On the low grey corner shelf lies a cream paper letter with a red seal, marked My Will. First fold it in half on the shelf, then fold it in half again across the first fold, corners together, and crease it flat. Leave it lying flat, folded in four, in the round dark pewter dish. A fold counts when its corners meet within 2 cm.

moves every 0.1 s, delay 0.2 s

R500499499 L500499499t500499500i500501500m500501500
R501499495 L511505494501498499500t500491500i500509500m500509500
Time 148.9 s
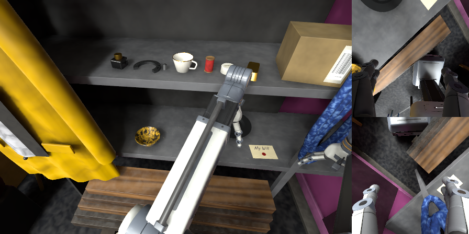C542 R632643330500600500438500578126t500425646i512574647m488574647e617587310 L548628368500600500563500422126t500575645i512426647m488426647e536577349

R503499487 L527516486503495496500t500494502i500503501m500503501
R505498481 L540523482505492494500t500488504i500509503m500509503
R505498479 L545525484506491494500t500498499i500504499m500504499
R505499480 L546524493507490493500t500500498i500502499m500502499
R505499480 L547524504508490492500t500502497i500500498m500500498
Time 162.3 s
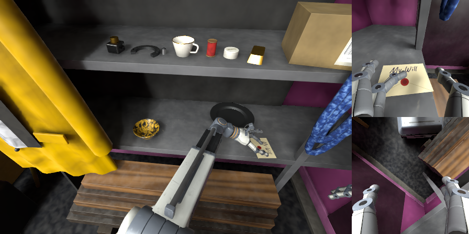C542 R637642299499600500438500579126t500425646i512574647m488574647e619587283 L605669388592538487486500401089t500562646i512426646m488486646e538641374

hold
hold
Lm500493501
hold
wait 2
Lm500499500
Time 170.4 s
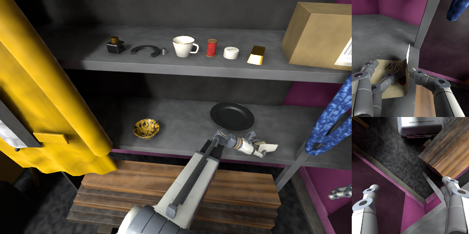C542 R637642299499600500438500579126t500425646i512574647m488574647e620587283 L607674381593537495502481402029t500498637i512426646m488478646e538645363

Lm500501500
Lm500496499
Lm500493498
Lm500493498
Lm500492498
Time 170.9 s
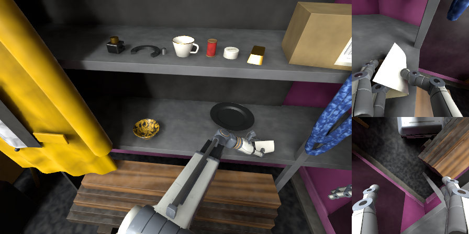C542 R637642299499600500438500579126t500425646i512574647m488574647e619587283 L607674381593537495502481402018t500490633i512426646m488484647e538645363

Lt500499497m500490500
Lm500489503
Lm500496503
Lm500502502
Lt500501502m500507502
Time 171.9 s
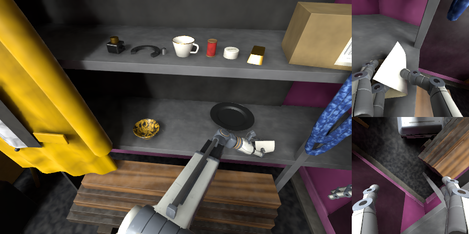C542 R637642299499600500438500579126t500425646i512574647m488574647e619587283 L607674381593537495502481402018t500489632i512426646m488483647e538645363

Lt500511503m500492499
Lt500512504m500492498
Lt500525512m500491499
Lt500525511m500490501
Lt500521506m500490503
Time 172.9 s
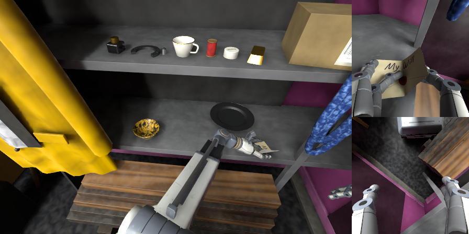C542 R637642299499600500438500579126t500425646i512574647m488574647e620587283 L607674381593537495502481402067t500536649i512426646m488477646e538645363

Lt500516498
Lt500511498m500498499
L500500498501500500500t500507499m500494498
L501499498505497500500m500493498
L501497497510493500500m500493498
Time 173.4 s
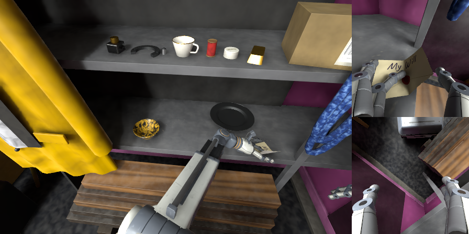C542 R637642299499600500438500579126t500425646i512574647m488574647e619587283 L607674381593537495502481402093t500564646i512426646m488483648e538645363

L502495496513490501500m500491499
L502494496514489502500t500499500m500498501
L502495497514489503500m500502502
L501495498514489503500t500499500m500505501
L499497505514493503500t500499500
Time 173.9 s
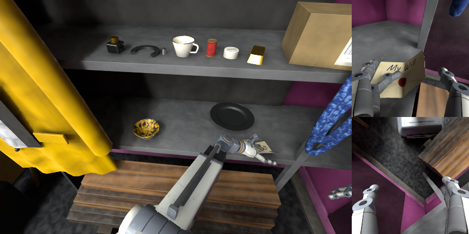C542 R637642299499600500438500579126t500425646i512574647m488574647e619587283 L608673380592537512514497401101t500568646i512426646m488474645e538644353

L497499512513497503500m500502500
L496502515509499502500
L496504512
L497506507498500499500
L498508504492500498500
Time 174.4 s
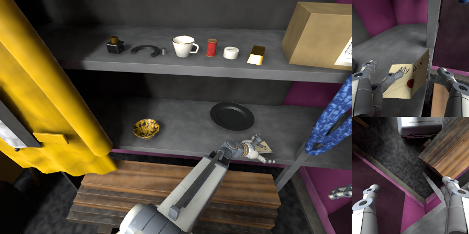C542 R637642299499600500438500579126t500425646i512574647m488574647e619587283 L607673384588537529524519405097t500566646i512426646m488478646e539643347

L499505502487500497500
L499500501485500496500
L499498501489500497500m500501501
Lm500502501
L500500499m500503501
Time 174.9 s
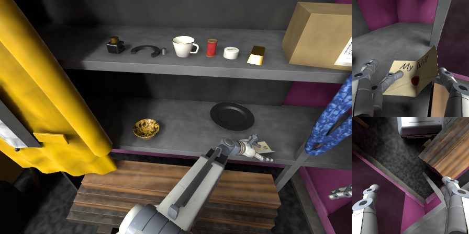C542 R637642299499600500438500579126t500425646i512574647m488574647e620587283 L607675386589537524524505403097t500566646i512426646m488478646e539645352

Lm500503500
hold
Lt500493500m500503498
Lt500479503
Lt500476503m500503497
Lt500475501
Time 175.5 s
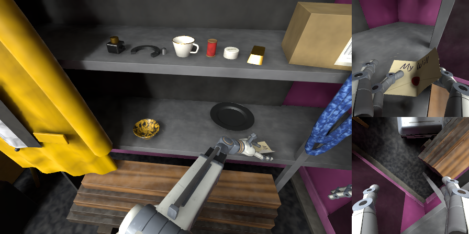C542 R637642299499600500438500579126t500425646i512574647m488574647e620587283 L606675387590537523525501403092t500562646i512426646m488479647e538645353

Lt500476499m500501499
Lt500478498m500500501
Lt500481498m500499503
Lt500483497
Lt500484497m500499503
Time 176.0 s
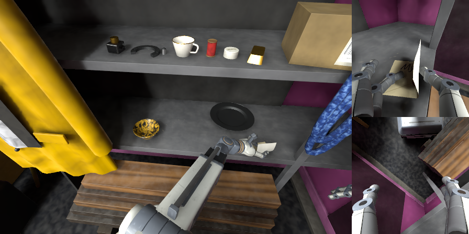C542 R637642299499600500438500579126t500425646i512574647m488574647e619587283 L606675386590537523525500403054t500524647i512426646m488480645e538645353

Lm500497502
Lm500496502
Lm500494500
Lm500493500
Lm500492499
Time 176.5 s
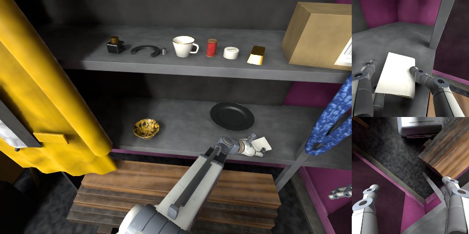C542 R637642299499600500438500579126t500425646i512574647m488574647e620587283 L606675386590537523525500403036t500506644i512426646m488480648e538645353

Lm500492499
L500501500503500501500m500494499
L500501500508500503500m500497501
L500502499513500506500m500501502
L500502499515500507500m500507502
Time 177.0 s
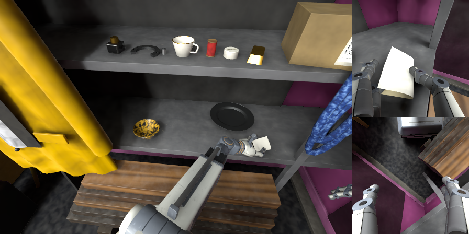C542 R637642299499600500438500579126t500425646i512574647m488574647e619587283 L607675386590537524524503403038t500506644i512426646m488475645e538645352

L500502499515500507500m500507502
L500502499515500506500m500508501
L500503499516499506500m500508500
L500503499516499506500m500507498
L500503498513500505500m500503497
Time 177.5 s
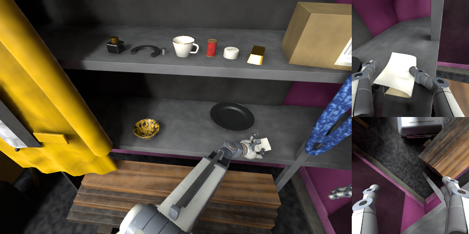C542 R637642299499600500438500579126t500425646i512574647m488574647e619587283 L606677387586539534523530407036t500506644i512426646m488480648e540645347

L500502499m500497498
L500501500502500501500m500493498
Lt500502501m500495500
Lt500504501m500499500
Lt500505502m500501501
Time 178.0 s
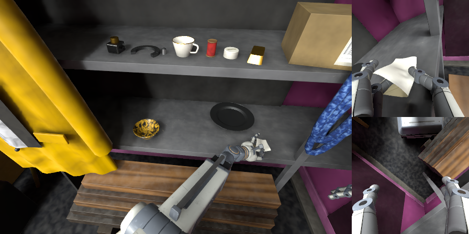C542 R637642298499600500438500578126t500425646i512574647m488574647e620587282 L606677385583538541522544413035t500504643i512426646m488479646e541646342

Lt500507503m500487501
Lt500508504m500483502
Lt500509504m500483502
Lt500510504m500482500
Lm500483500
Lm500486500
Lm500490500
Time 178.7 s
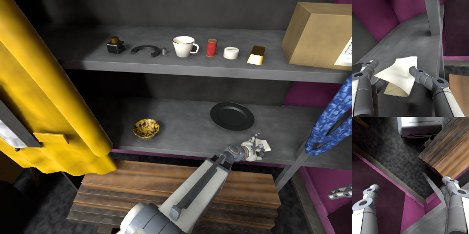C542 R637642298499600500438500578126t500425646i512574647m488574647e620587282 L606677385583538541523544413046t500506644i512426646m488459648e541646342

Lm500492500
Lt500508503m500493500
Lm500493500
Lt500507503m500494500
Lm500494499
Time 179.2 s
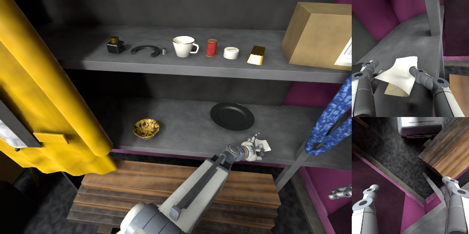C542 R637642299499600500438500579126t500425646i512574647m488574647e620587283 L607677387583538540522544413055t500506644i512426646m488441648e541646344

Lm500494499
Lt500506503m500494499
L501493495498497501500m500495499
L502483491496493502500t500506502m500495499
L503479491495491503500t500503501m500496499
L502483495496492502500t500497498
L503489497497492502500t500495498
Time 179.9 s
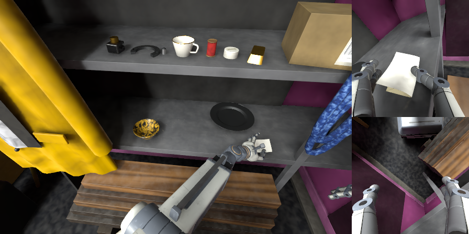C542 R637642299499600500438500579126t500425646i512574647m488574647e619587283 L607675385581540542525542413066t500510646i512426646m488429647e542643341

L503490497498492502500
L504491497498492502500
L504493498498491502500
L504494499497490502500
L505494498497490503500
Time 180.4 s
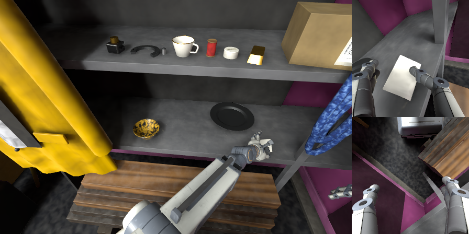C542 R637642299499600500438500579126t500425646i512574647m488574647e619587283 L608669383573546551535539415063t500506644i512426646m488426646e546636335

L506493499496488504500
L508492499496484504500
L508491499495481504500
L508490499495480504500
L507491500494480502500
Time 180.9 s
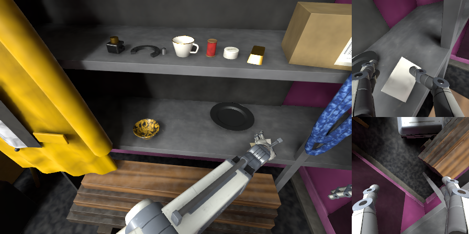C542 R637642299499600500438500579126t500425646i512574647m488574647e619587283 L611667383558553561549536421063t500506644i512426646m488426646e556630330

L505494499495480500500
L501496498496480498500
L499498497496480497500
L498499497497480496500
L499499497497480495500
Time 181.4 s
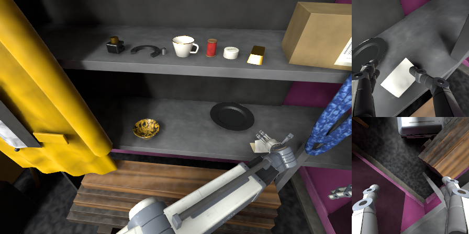C542 R637642299499600500438500579126t500425646i512574647m488574647e619587283 L613664383534561572573532439063t500506644i512426646m488426646e571625326

L499499497498480495500
L498499498498480495500
L498499498498481495500
L499499498499481495500
L499499497499480495500
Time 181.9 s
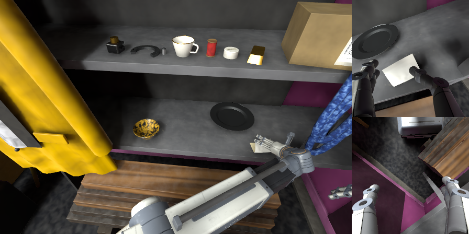C542 R637642299499600500438500579126t500425646i512574647m488574647e619587283 L612664382513562577592523467063t500506644i512426646m488426646e582624324

L499499497499480495500
L499499498500486496500
hold
hold
hold
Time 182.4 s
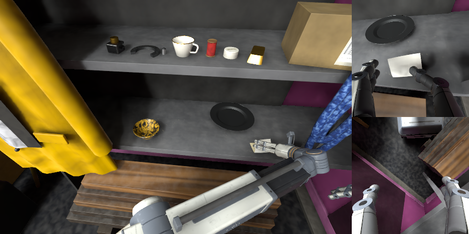C542 R637642299499600500438500579126t500425646i512574647m488574647e619587283 L611664381494563577599514497063t500506644i512426646m488426646e592624324

L499499500t500513501m500503500
Lm500513504
Lt500514501m500518505
Lt500516501m500518504
Lt500516500m500518503
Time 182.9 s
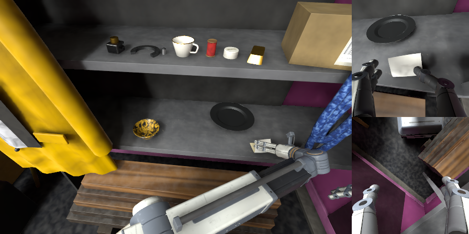C542 R637642299499600500438500579126t500425646i512574647m488574647e619587283 L611664381493563577599514498070t500517645i512426646m488434648e592624324

Lt500516500m500519502
Lm500518501
Lm500515500
Lm500510499
Lm500507498
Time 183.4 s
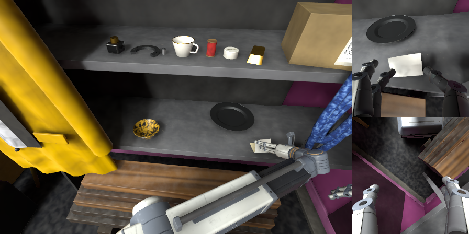C542 R637642299499600500438500579126t500425646i512574647m488574647e619587283 L611664381493563577599514497077t500538646i512426646m488462653e592624324

Lm500505498
Lm500505498
Lm500505498
Lm500505497
Lm500505497
hold
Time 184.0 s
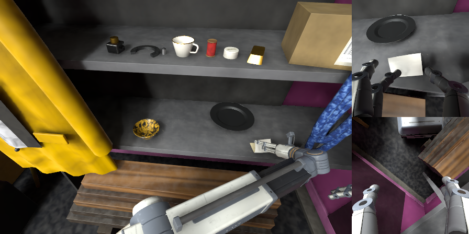C542 R637642299499600500438500579126t500425646i512574647m488574647e619587283 L611664381493563577599514497072t500539646i512426646m488474650e592624324

hold
hold
L492508503500502501500
L485516506500504501500
L484519507500504501500
L490516505500503501500
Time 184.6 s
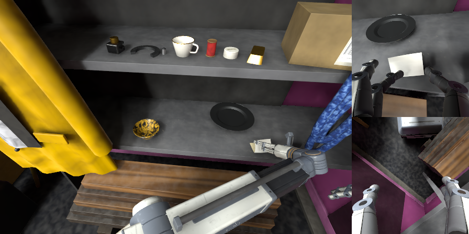C542 R637642299499600500438500579126t500425646i512574647m488574647e619587283 L609666382494563577599515496070t500539646i512426646m488479647e591625324

L496514504
L499512503
L499511502
L499510502
L499506501
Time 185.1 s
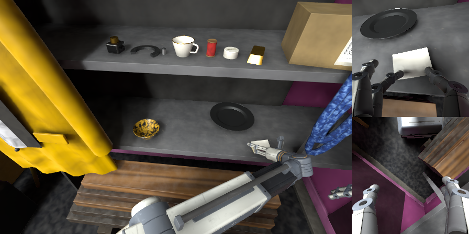C542 R637642299499600500438500579126t500425646i512574647m488574647e619587283 L606674384496563577598516492070t500539646i512426646m488479647e586632326

L499505501
hold
hold
L497504501499507501500t500502500m500501500
L495504502499513500500t500503501
L493504501499518500500t500504501
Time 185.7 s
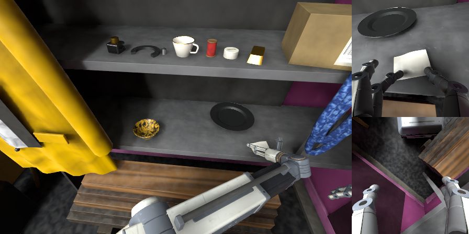C542 R639642300499600500438500578126t500425646i512574647m488574647e621587284 L607676385496563578599514493068t500538645i512426646m488478647e588634326

L494504501499520501500
L494504501499521501500t500502500m500497501
L494504501499520501500
L494504501500520502500
L494504502500520502500t500498500m500495502
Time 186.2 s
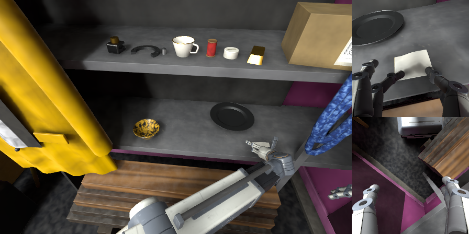C542 R637642298499600500438500578126t500425646i512574647m488574647e620587282 L604676384519563575593513465069t500540646i512426646m488481646e572633326

L494504503500521502500t500496500m500493503
L494504503499521501500t500495499m500492503
L494504504500521501500t500495499
L495504505500520501500t500497500m500491503
L495504506500520501500t500502500
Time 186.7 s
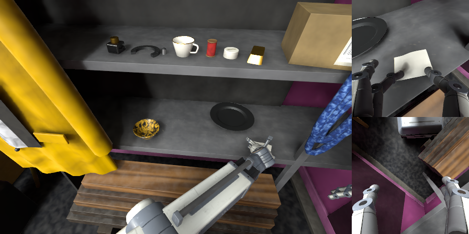C542 R637642298499600500438500578126t500425646i512574647m488574647e620587282 L603676385543563564576513436067t500537645i512426646m488480646e557633330

L496504507499520501500t500503501m500489503
L497504507499520500500t500505501m500488503
L498504506499520500500t500506501
L498504505500521501500t500507501m500493502
L499504505500521501500m500498501
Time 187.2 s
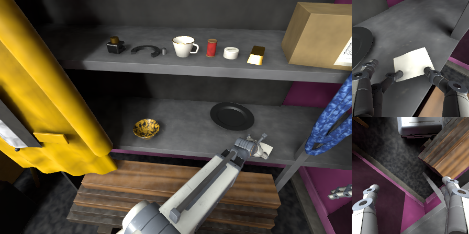C542 R637642298499600500438500578126t500425646i512574647m488574647e620587282 L602676386562563546550514415069t500537645i512426646m488476647e547633340

L499504505500521501500t500505500m500506499
L498505504501521501500t500503499m500514496
L499505504501522501500t500500499m500512497
L501504503501522501500t500496499
L501504504501522502500t500492499
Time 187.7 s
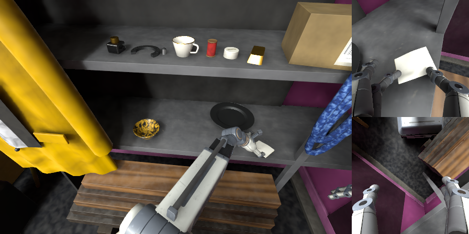C542 R637642298499600500438500578126t500425646i512574647m488574647e620587282 L602675388574563523519513403074t500542646i512426646m488475647e542633354

L502504504501521501500t500490500
L502504505500521501500t500490500
L502504504500520501500
L502503503500514501500t500507501
L502502500t500513501
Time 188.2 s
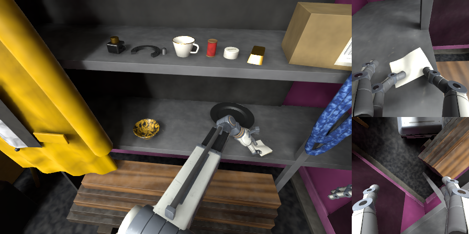C542 R638642298499600500438500578126t500425646i512574647m488574647e620587282 L602676390577563497485514402061t500533645i512426646m488484644e543634371

L502497499499501499500t500519501
L501492497498500498500t500522500
L501488495496498494500t500519499
L501486492493496490500t500500499
L501487491491494487500t500489500
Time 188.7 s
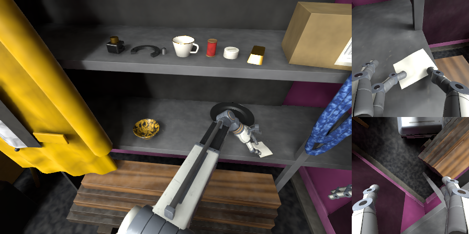C542 R637642299499600500439500579126t500425646i512574647m488574647e619587283 L603675391577563486473513405075t500548646i512426646m488485645e544633378

L502488491491494487500t500486501
L502488490491494487500t500490500
L501488491492494488500t500495500
L500492494495496492500
Lt500499500
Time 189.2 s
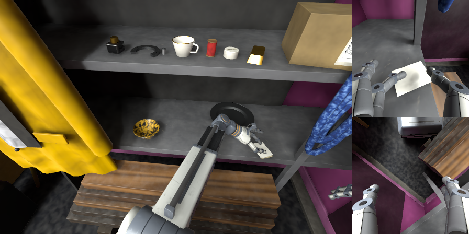C542 R637642299499600500438500579126t500425646i512574647m488574647e619587283 L604668387588545486483504402069t500541645i512426646m488485645e539637374

L500499499500500499500
hold
hold
Lt500506500m500494501
hold
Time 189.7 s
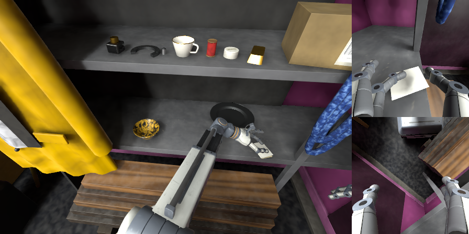C542 R637642299499600500438500579126t500425646i512574647m488574647e619587283 L605667386592538488487500401067t500539645i512426646m488485645e537639372

Lm500495501
Lm500498501
hold
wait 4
L500503495500494500500
L500507490500487500500
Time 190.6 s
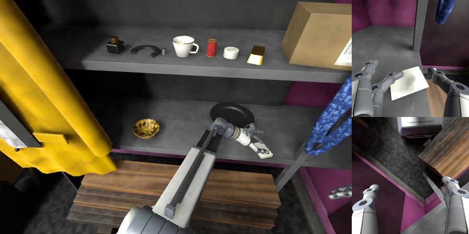C542 R637642299499600500438500579126t500425646i512574647m488574647e619587283 L605667386592538488486500401076t500545645i512426646m488479647e537639372

L500510487500483500500
L500511488500484500500
L499510492500488500500
L499510495500493500500
L499509498
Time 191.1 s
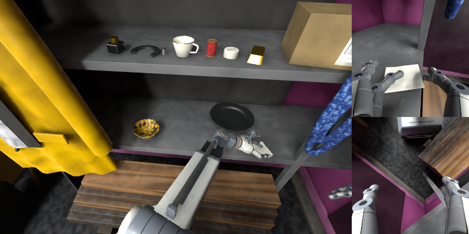C542 R637642299499600500438500579126t500425646i512574647m488574647e619587283 L605671382592538507508500400076t500545645i512426646m488479647e536641358

L500509499
L500505500501500500500
L500501499502500500500
L500501496507500501500
L499503493513500502500m500499500
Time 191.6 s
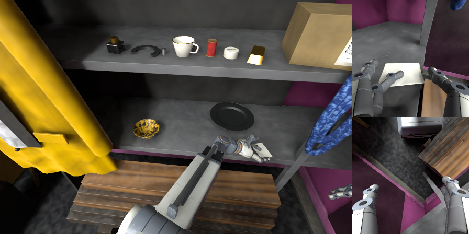C542 R637642299499600500438500579126t500425646i512574647m488574647e619587283 L605675382592537512512501401075t500545645i512426646m488479646e536645355

L499504491517500503500
L499504491518500503500
L499504492519500503500m500503500
L499504492519500503500m500504499
L499504493519500503500m500503499
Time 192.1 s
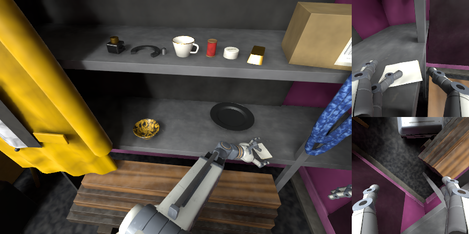C542 R637642299499600500438500579126t500425646i512574647m488574647e619587283 L604677379591536521512525404077t500545645i512426646m488476647e536646348

L500504493518500503500
L499504493518500503500m500502500
L499504493517501502500
L500502495511501501500
hold
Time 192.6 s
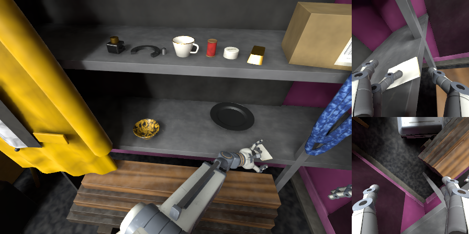C542 R637642299499600500438500579126t500425646i512574647m488574647e619587283 L604679376589532532511555417077t500545645i512426646m488476647e536649339

L500499500501500500500
hold
hold
hold
Lt500482500
Lt500484501
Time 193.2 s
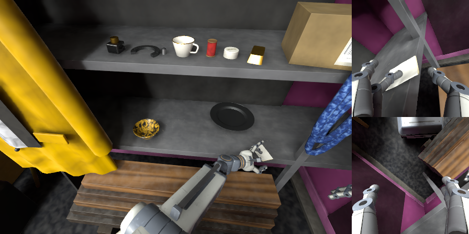C542 R637642299499600500438500579126t500425646i512574647m488574647e619587283 L604679375589530534510561421077t500545645i512426646m488476647e535651337

Lt500484500
Lt500485500
hold
hold
hold
